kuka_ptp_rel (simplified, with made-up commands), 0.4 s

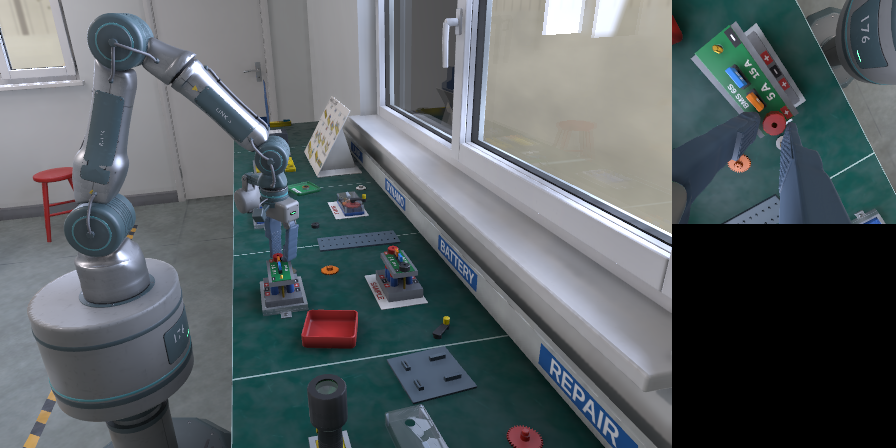R joints -8 13 126 5 44 -48, 419 67 93, -6 5 -100, -79 61 8, 30. Torso joints 64. Base. Camera 647 -1026 629, -7 92 -39, 100 5 -5

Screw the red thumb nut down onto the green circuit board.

PTP_REL {A1 -0.86, A2 -0.54, A3 0.78, A4 -3.73, A5 1.17, A6 -33.81}
